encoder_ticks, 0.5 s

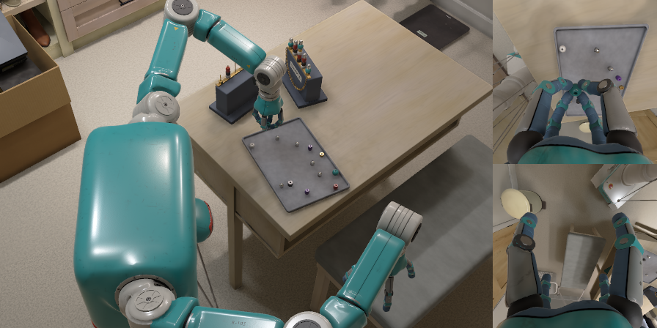R joints 98 46 -71 76 -78 99 142, 528 -178 301, 0 0 -100, 0 100 0, 126, tips 0 -73 123, 72 0 123, 0 72 123, -72 0 123. L joints 60 99 -69 122 -85 73 103, 350 429 141, 0 -1 -100, 43 90 0, 14, tips 0 15 123, 14 0 123, 0 -12 123, -14 0 123. Torso joints 447. Base. Camera 173 -791 1514, 6 61 -79, 100 -8 1
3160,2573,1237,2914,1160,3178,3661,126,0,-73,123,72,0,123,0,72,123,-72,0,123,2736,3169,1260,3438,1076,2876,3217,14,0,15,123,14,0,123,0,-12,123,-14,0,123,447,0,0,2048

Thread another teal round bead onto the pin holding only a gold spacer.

3163,2573,1237,2913,1161,3180,3661,126,0,-73,123,72,0,123,0,72,123,-72,0,123,2729,3409,1210,3421,1201,2835,3051,0,0,6,118,1,0,116,0,0,116,-1,0,116,446,0,0,2048
